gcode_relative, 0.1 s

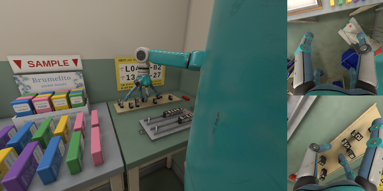R 387 -532 57, -1 1 -100, 82 -57 -1, 28, tips 0 -21 123, 96 0 108, 0 21 123, -93 0 111. L 378 179 345, 0 0 -100, 0 -100 0, 126, tips 0 73 123, 73 0 123, 0 -73 123, -73 0 123. Base. Head -60 22. Camera 123 -80 284, 47 -80 -37, -86 -50 0

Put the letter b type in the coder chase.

T1 G91 G1 X16.0 Y-5.0 Z0.6
